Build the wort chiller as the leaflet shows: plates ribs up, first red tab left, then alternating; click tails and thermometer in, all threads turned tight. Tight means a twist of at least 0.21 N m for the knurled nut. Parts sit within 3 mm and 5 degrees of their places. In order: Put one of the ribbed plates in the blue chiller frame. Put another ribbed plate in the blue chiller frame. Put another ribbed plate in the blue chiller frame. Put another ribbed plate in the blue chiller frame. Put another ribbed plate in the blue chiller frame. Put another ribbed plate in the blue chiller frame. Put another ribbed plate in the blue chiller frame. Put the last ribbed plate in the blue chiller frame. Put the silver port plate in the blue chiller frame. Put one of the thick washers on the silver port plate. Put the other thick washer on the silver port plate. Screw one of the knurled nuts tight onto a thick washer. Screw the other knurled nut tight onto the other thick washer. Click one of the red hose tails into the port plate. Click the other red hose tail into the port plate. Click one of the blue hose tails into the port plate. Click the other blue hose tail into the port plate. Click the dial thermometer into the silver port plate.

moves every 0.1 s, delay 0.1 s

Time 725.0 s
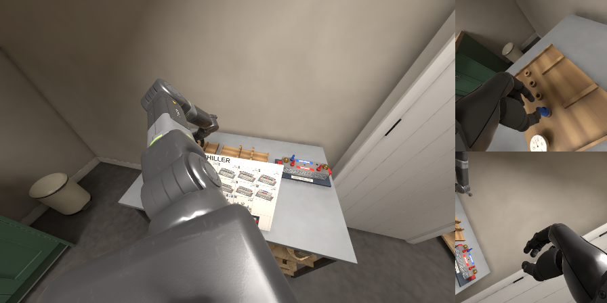C544 R614528272514574565459444572014t515532624i524561626m506561625r490540566l479539560e602540156 L453653418501600500596499471010t515471624i516435625m507457574r490460566l478461560e450551359 E567544

L501505499
L502515499500500501500
L502520498
L502517499
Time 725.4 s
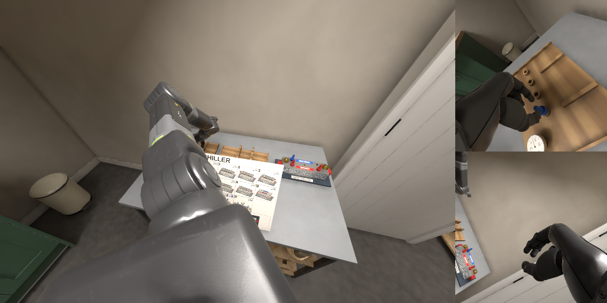C544 R614528272514574565460444572014t515532624i524561626m506562625r490540566l479539560e602540157 L453657418500600499596500471010t515471624i516435625m507457574r490460566l478461560e451553360 E567544

L501510499
hold
hold
L500498499
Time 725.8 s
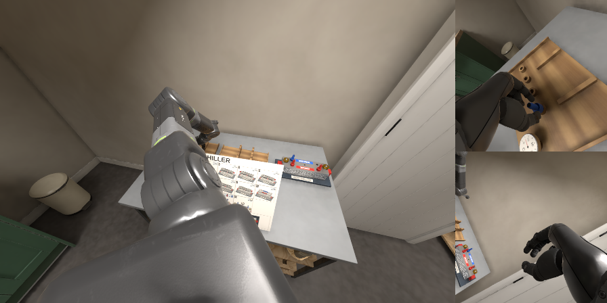C544 R614528272514574565459444572014t515532624i524561626m506561625r490540566l479539560e602540156 L453661418500600500596500471010t515471624i516435625m507457574r490460566l478461560e453557360 E567544

hold
hold
L501498500
hold
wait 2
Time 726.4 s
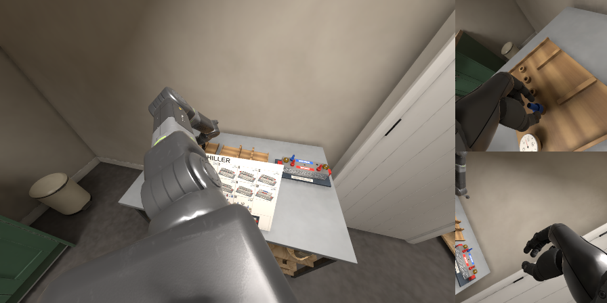C544 R614528272514574565459444572014t515532624i524561626m506561625r490540566l479539560e602540156 L453661418500600500596500471010t515471624i516435625m507457574r490460566l478461560e453557360 E567544

Lt500497500i500502500
Lt500496500i500504500
Lt500496500
Lt500496500i500504500
Lt500496500i500504500
L500499499i500504500
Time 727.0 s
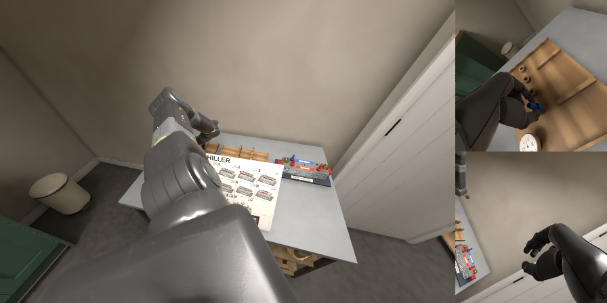C544 R614528272514574565459444572014t515532624i524561626m506561625r490540566l479539560e602540156 L454661418500600500596500471003t515466624i516439625m507457574r490460566l478461560e453557360 E567544

Lt499501500
Lt500495498i501505498r500500499l501500499
Lt501488496i502510496m500500497r500500497l501500497
Lt502484494i502513495
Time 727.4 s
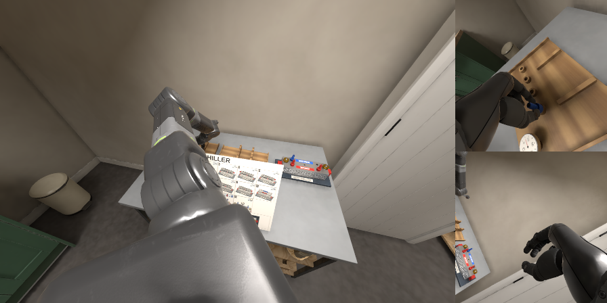C544 R614528272514574565459444572014t515532624i524561626m506562625r490540566l479539560e602540156 L453661418500600500596500471002t515466624i516441625m506457574r490460566l479461559e453557360 E567544

Lm500500497r500500497l501500497
L500496499i502513495m500500497r500500497l500500498
L500494499m500500497l500500498
L501490499m500500497r500500497l500500498
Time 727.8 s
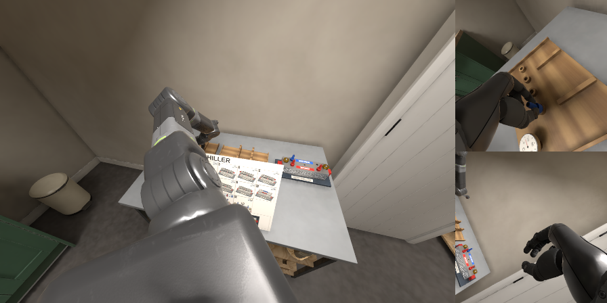C544 R614528272514574565459444572014t515532624i524561626m506561625r490540566l479539560e602540156 L453661418500600500596500471000t515463623i516442625m507457570r490460562l479460556e453557360 E567544

L501486499t501492498i502508497m500500497l500499498
L501479500t501495499i501505499m500500497r500499497l500499498
L506475500500502500500m500500497l500499498
L523473501500508500500t501494498
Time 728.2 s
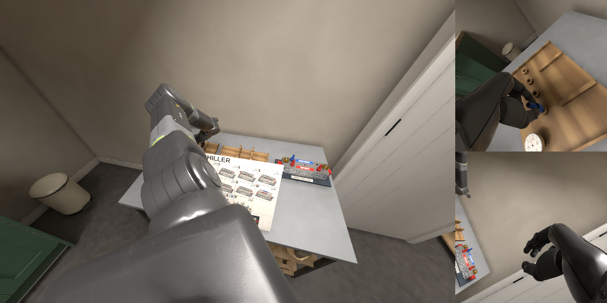C544 R614528272514574565459444572014t515532624i524561626m506562625r490540566l479539560e602540156 L454656418500600500596500471000t515464624i516442625m507456566r490460559l479460553e451554360 E567544

L544476502500515500500t501493498i501507498m500499498r500499499l500499499
L560483503500520500500t501492498i501508497
L568488505500523500500t501491498i501510497r500499499
L570492505500524500500t501489497i501511496r499499499l500500499
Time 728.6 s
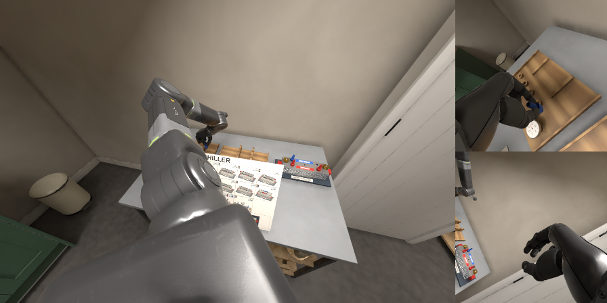C544 R614528272514574565459444572014t515532624i524561626m506562625r490540566l479539560e602540157 L469647419500600500589500454000t515464624i516441625m507456564r490459557l478459552e450551360 E567544

L571491505500524500500t501490497i501509497m500499499
L571492504500524500500t502489496i502511496r500499499
L570491504500524499500t501490497i501509497e526519506
L570491505501525499500t502489496i502511496
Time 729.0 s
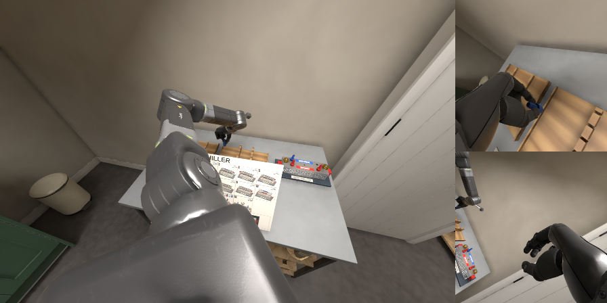C544 R614528272514574565460444572014t515532624i524561626m506561625r490540566l479539560e602540156 L497644422499600499569500428000t515464624i516442625m507455563r490458556l478458551e457560362 E567544

L571490505501525499500t501487496i502512496
L570492503500525500500t502489496i502511496
L570491501500525500500t502487496i502512496
L569490496501525499500t502486495i502514495
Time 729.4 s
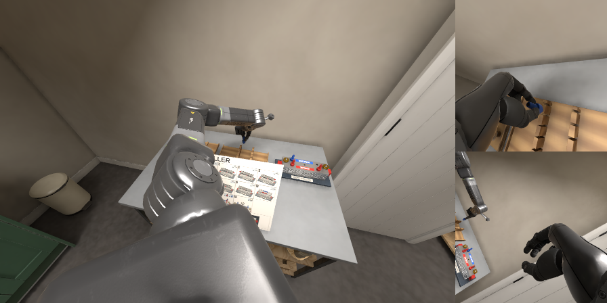C544 R614528272514574565460444572014t515532624i524561626m506561625r490540566l479539560e602540156 L525640424499600499540500408000t515463624i516442625m507454563r490457556l478459551e470567363 E567544

L569490490501526499500t502484494i503516494e534508499
L567490482501527499500
L565490476501528500500
L563490470500528500500
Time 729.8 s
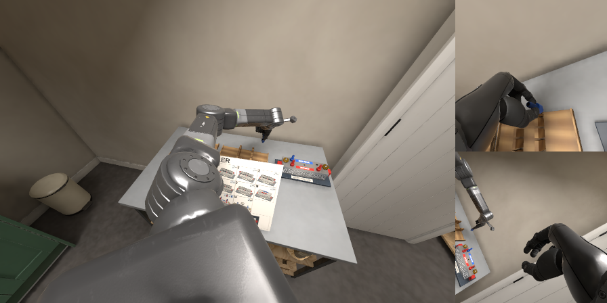C544 R614528272514574565460444572014t515532624i524561626m506562625r490540566l479539560e602540156 L553637421499600500505500400000t516463624i517442625m507454563r490457556l478459551e484572363 E567544

L562489467500528499500t501490497i500511496
L561489465500528499500t501495499i499507498
L560490464500528499500t502494498i500508497e532501494
L561489464500528500500i501507498
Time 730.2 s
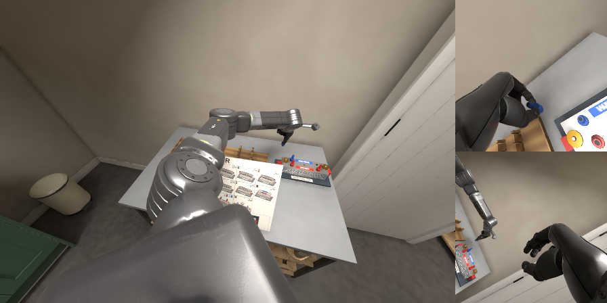C544 R614528272514574565460444572014t515532624i524561626m506561625r490540566l479539560e602540156 L578634409499600500466500406001t515464624i516442625m507454563r490457556l478459551e495574361 E567544

L561489465500528500500t501492497
L562489464500528499500t501493498i501506498
L558491466500527499500t501492498i501508498
L548501471500522499500t501491497i501509496
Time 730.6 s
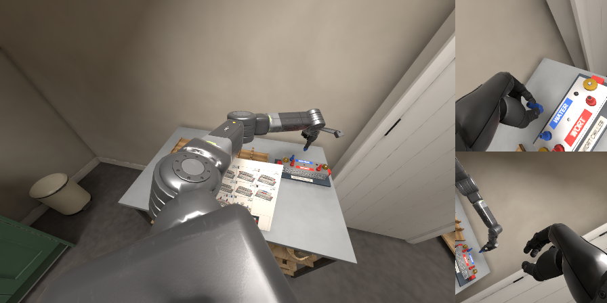C544 R613528272514574565460444572014t515532624i524561626m506562625r490540566l479539560e602540157 L603630395499600500433499426001t516464624i516441625m507454563r490457556l478459551e511574357 E567544

L535512479501517499500t501489497i502511496
L518524488501509500500t501487496i502512496
L505530496t501485495i502514495
L499531499t501488496i502513496
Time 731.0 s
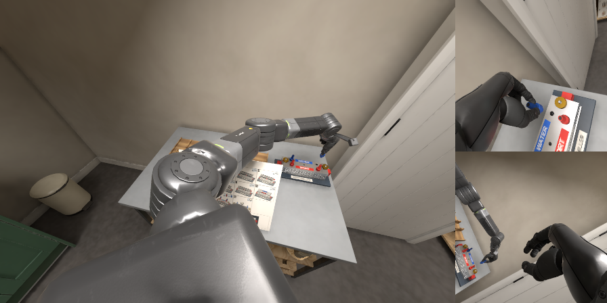C544 R613528272514574565460444572014t515532624i524561626m506561625r490540566l479539560e601540157 L619634387499600501417500445000t516463624i516442625m507454563r490457556l478459551e524576349 E567544

L498524500500500499500t501493498i501508498
L499513499t501494498i501507498
Lm500501501
Lr499500500l501500501
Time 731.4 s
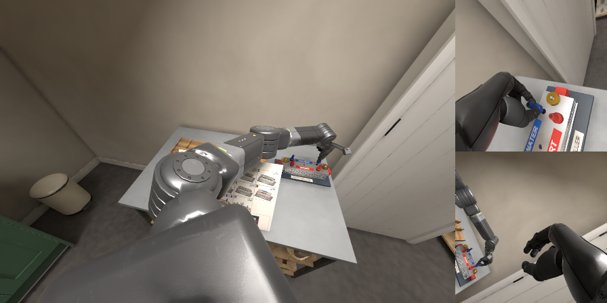C544 R613528272514574565460444572014t515532624i524561626m506561625r490540566l479539560e601539156 L619645386500600500416500445001t516463624i516441626m507454563r490457556l478459551e526580346 E567544

hold
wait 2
L498499500
hold
hold
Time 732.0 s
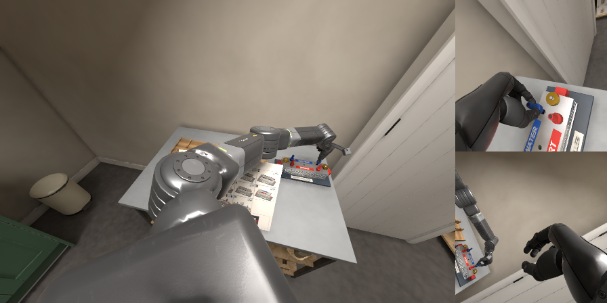C544 R613528272514574565460444572014t515532624i524561626m506562625r490540566l479539560e601540157 L619645386500600500417500445000t516464624i516442625m507456563r489457556l478458551e526580346 E567544

hold
L498499498
L497500497502500497500
L496502497503500495500
L497503497
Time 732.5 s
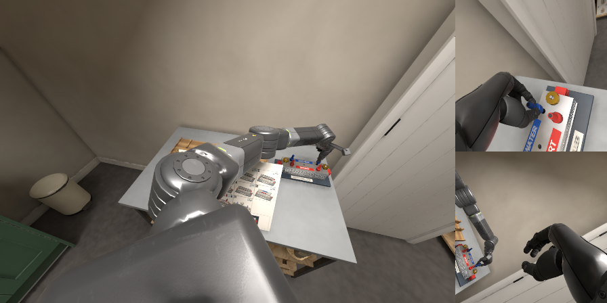C544 R613528272514574565460444572014t515532624i524561626m506561625r490540566l479539560e601540157 L618645386501600501417501445000t516464624i516442625m507456563r489457556l478458551e525581347 E567544

L499503498
L500502498
L500502499
L499501499
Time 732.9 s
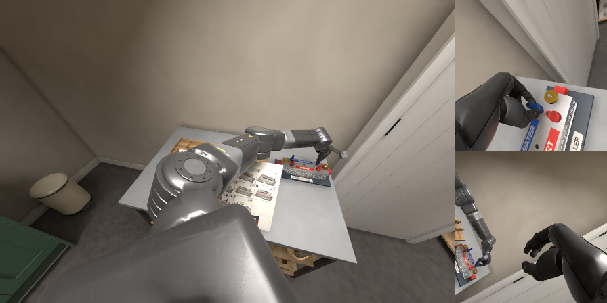C544 R613528272514574565460444572014t515532624i524561626m506562625r490540566l479539560e602540157 L618647386504600503417505445000t516464624i516442625m507456563r489457556l478458551e523582347 E567544

L499501499
L499501499
L499501499
L499501499
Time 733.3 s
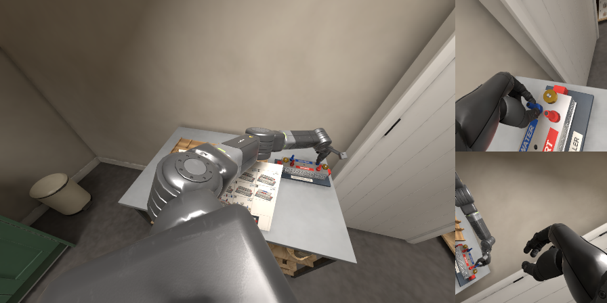C544 R613528272514574565460444572014t515532624i524561626m506562625r490540566l479539560e601540157 L618648386504600503417505445000t516464624i516442625m507456563r489457556l478458551e523583347 E567544

L499501500
L499501499
L499501499
hold
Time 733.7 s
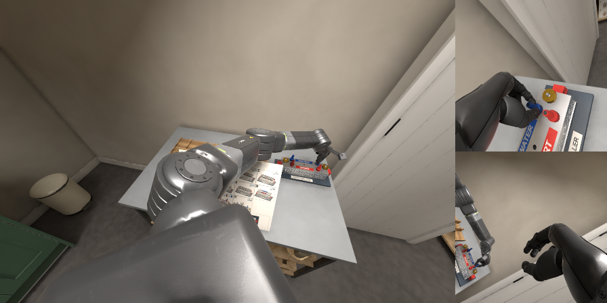C544 R613528272514574565460444572014t515532624i524561626m506562625r490540566l479539560e601540157 L618649386504600503417505445000t516464624i516442625m507456563r489457556l478458551e523583347 E567544

hold
L499500499
L500502499
L499504499
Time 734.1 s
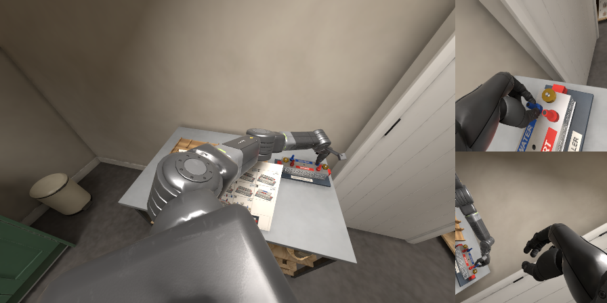C544 R613528272514574565460444572014t515532624i524561626m506561625r490540566l479539560e601540157 L618649386504600503417505445000t516464624i516442625m507456563r489457556l478458551e523583346 E567544

L499506499t501492498i502508497
L499508499t501490497i502510496
L499509499t501488496i502511496m500499499
L498511500t501486496i502512496
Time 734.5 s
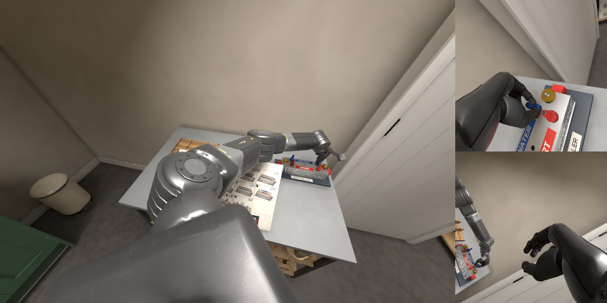C544 R614528272514574566459444572014t515532624i524561626m506562625r490540566l479539560e602540157 L619650386505600503417506445000t516464624i517443625m507455563r489457556l478458551e525584346 E567544

L498513500t501485495i502514495l500500499
L498515500t501484494
L498517500
L498519500r500499500
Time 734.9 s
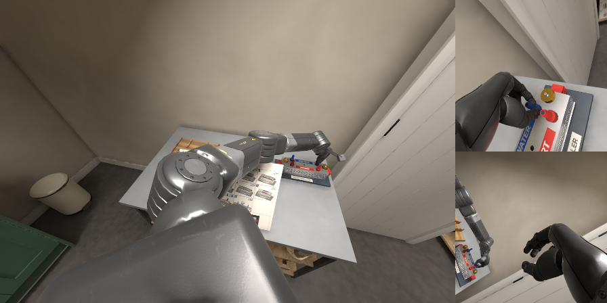C544 R614528272514574566459444572014t515532624i524561626m506561625r490540566l479539560e603540158 L620650387505600503417506445000t515464624i516443625m507455562r489457556l478458551e526584346 E567544

L501501502500500500500
hold
hold
hold
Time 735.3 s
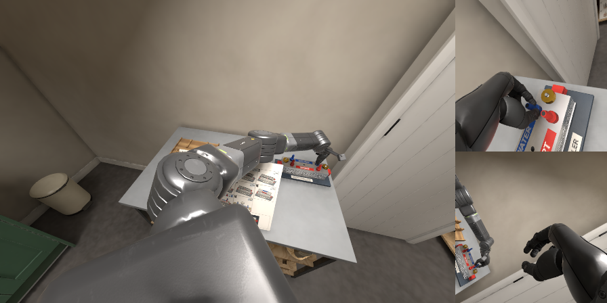C544 R614528272514574565460444572014t515532624i524561626m506561625r490540566l479539560e602540157 L619650387505600503417506445001t515466624i517445624m507455562r490457556l478458551e525584345 E567544

hold
hold
L500499500
L500496500
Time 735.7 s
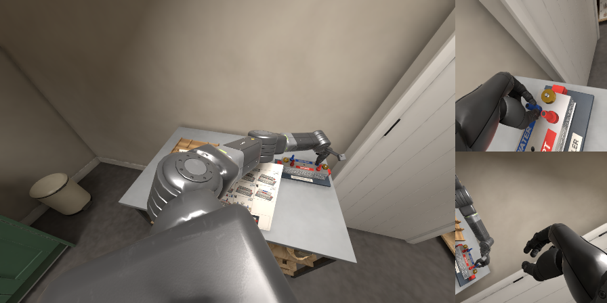C544 R614528272514574566460444572014t515532624i524561626m506561625r490540566l479539560e602540157 L619650387505600503417506445001t515466624i517445624m507455562r490457556l478458551e525584346 E567544

L500495501
hold
hold
hold
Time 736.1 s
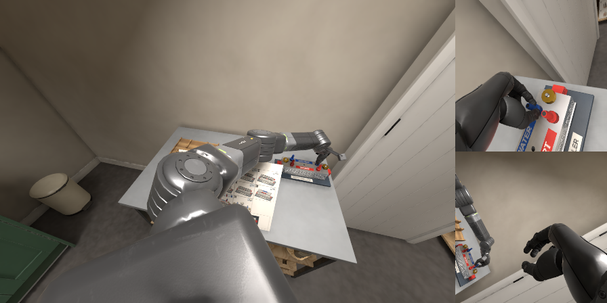C544 R613528272514574565460444572014t515532624i524561626m506562625r490540566l479539560e602540157 L619650386505600503417505445001t516466624i517445625m507455562r490457556l478458551e524584346 E567544

hold
L499498499500500500500
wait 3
Lt501484495i502512496
Lt500493498i501505498
Lt500501500i500500499
Li500499500
Lt500501500i500499500
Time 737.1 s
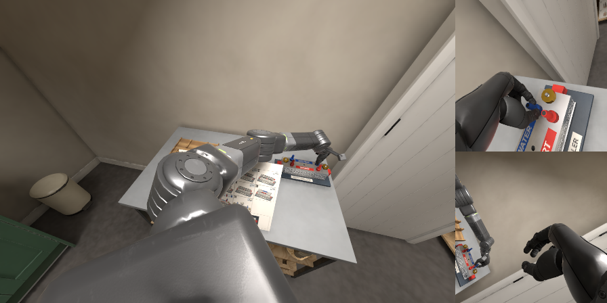C544 R613528272514574565460444572014t515532624i524561626m506561625r490540566l479539560e601540157 L619650386505600503417505445002t516466624i517443625m507455562r490457556l478458551e524584346 E567544

Lt500501500i500498500
Lt500503500i499496500
Lt500504499
L499499499m500500501
Lt500501500i500497500m500500502r500500503l500501501
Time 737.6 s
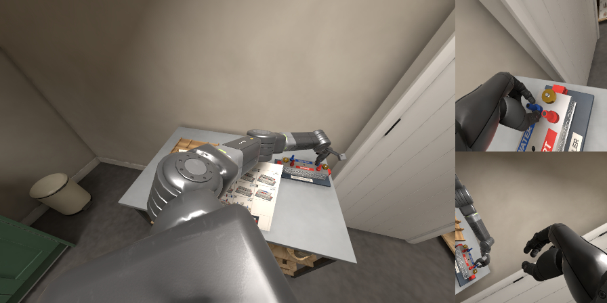C544 R613528272514574565460444572014t515532624i524561626m506561625r490540566l479539560e601540157 L619650386505600503417505445008t516470624i516439625m507455562r490457556l478458551e524584346 E567544

Lm500501504r500502506l501502505
L499491499i499498501m499501506r500503507l501501504
L500481500t499500500m500503506r500501504l501501506
L500474501m500501506r500500502
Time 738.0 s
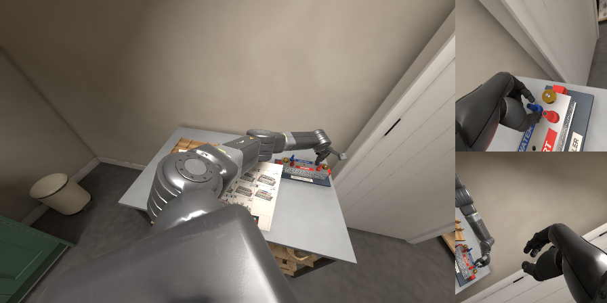C544 R613528272514574565460444572014t515532624i524561626m506561625r490540566l479539560e601540157 L619648386505600503417506445010t516471624i515435626m506456568r490459562l478460555e523584346 E567544

L499474500m500500505r500500502l500501504
L498482499i500500499r500501503l500500502
L499490499r500500502
Lr500501501
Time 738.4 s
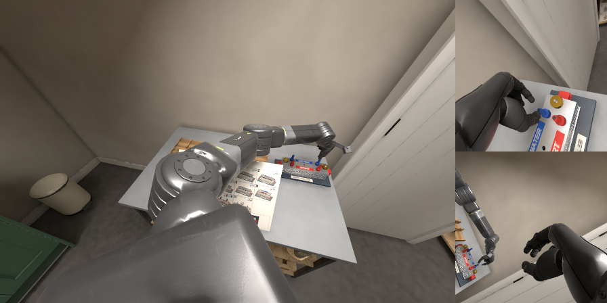C544 R613528272514574565460444572014t515532624i524561626m506561625r490540566l479539560e602540157 L619640386505600503417506445009t515471624i515436625m507457573r490459566l478461559e522580349 E567544

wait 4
Lt500503501i500496501m500500502
Lt500513503i501485503m499498516
Lt500527502i503473502m498486536
Lt500534499i507467499m497452546
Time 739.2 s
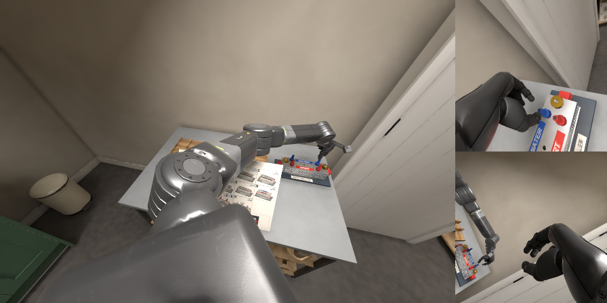C544 R613528272514574565460444572014t515532624i524561626m506562625r490540566l479539560e601540157 L619639386505600503417505445017t515475625i515430627m506457579r490460566l478461559e521580349 E567544

Lt500528496i506475496m500442533
Li505486497m502458512
Lm502479500
hold
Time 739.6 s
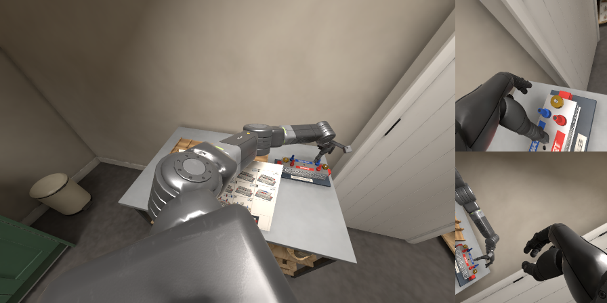C544 R613528272514574565460444572014t515532624i524561626m506561625r490540566l479539560e601540157 L619639386505600503417505445095t515510624i522398626m505401626r490460566l478461559e521580349 E567544

hold
hold
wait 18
L499488499t500496501i501501500m500502500
L497477499t500488502i501507501m500508501
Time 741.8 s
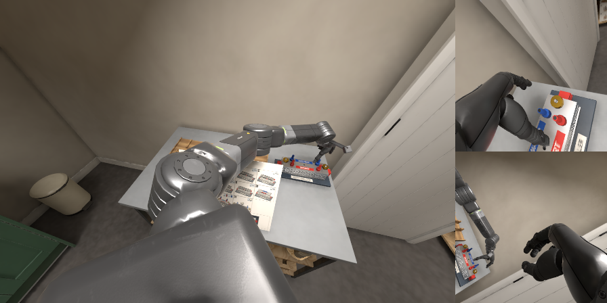C544 R613528272514574565460444572014t515532624i524561626m506562625r490540566l479539560e601540157 L619639386505600503417505445096t515512623i523396625m506394625r490460566l478461559e521580349 E567544

L486467498t500483501i500511500m500513500
L470468495500501500500t500486500i500507499m500513500
L450478494500502500500t500489500i500504498m500512500e444491527
L436494492t500493500i500506499m500512500e433492525
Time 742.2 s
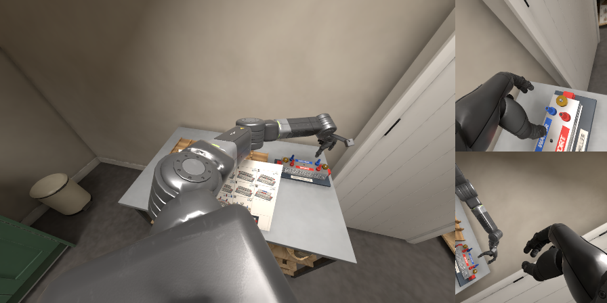C544 R613528272514574565460444572014t515532624i524561626m506561625r490540566l479539560e601540157 L613629386505600504417506445073t515496624i523408626m506407625r490460566l478461559e513577355 E567544

L429503491499502501500t500493500i500511500m500511500
L427505490t500495500i500511500m501505500
L428504491498502501500i500505500m501503500
L429504491498503501500i501500500m500501500
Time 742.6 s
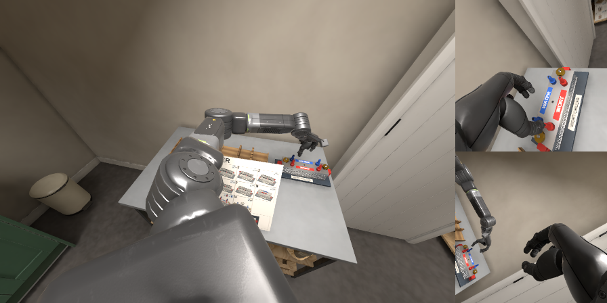C544 R613528272514574565459444572014t515532624i524561626m506562625r490540566l479539560e602540156 L588628383505600504415506447053t515487624i523418625m506419625r490460566l478461559e486573363 E567544

L429504490499503501500t501493500i500502500m500505500r500499499l501500499
L428504490499502501500t500499500i500502500m500501500r500499500l501500500
L427504492499502501500t500501500m500499500
L428504494499502501500m500498500r500500501
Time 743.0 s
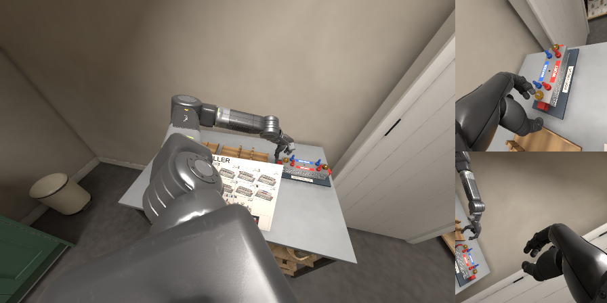C544 R614528272514574565460444572014t515532624i524561626m506561625r490540566l479539560e602540157 L560630379504600503414505450046t515483624i524421625m506423625r490460565l479461559e460561363 E567544

L428504499499503502500
L430505504e465456480
L430505512499502501500e472459479
L433505516499503501500e483460482
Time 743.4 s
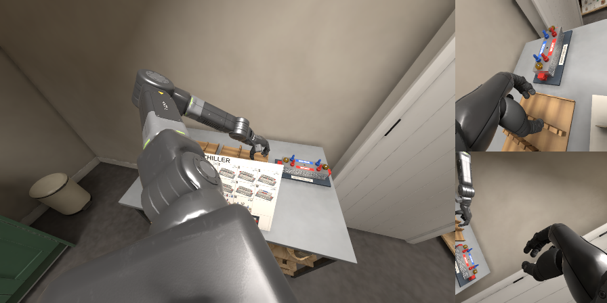C544 R614528272514574565459444572014t515532624i524561626m506562625r490540566l479539560e602540157 L531632379503600502412503453049t515485624i524421625m506421625r490460566l479461559e444542356 E567544

L440505520
L450503520
L454503520500502501500
L449503523
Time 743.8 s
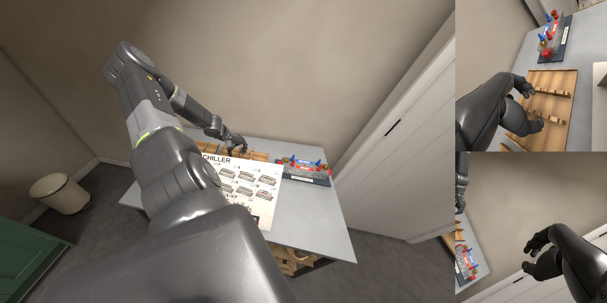C544 R614528272514574565459444572014t515532624i524561626m506562625r490540566l479539560e603540157 L507634387502600501411503455050t515486624i524421625m506421625r490460566l479461559e442527351 E567544

L441504526499503501500
L437505527
L436507527499503501500
L442514524
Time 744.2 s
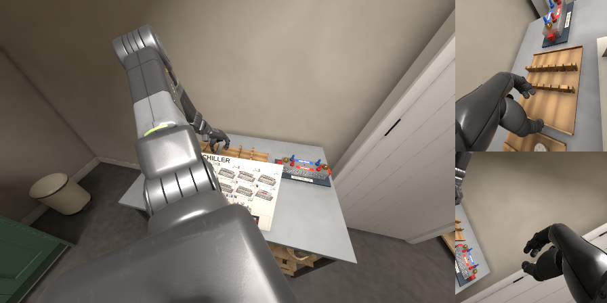C544 R614528272514574565460444572014t515532624i524561626m506561625r490540566l479539560e602540157 L484636397501600501409501458050t515486624i524421625m506421625r490460566l479461559e450521353 E567544

L452522520500502501500
L472533512
L490539504
L500537499
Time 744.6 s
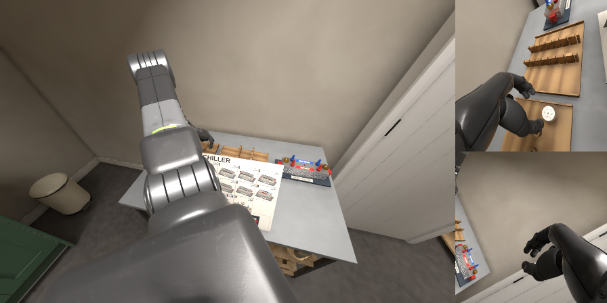C544 R614528272514574565459444572014t515532624i524561626m506562625r490540566l479539560e603540156 L465645405501600500408501460050t515486624i524421625m506421625r490460566l479461559e450533357 E567544

L502526499
L501513499
hold
hold
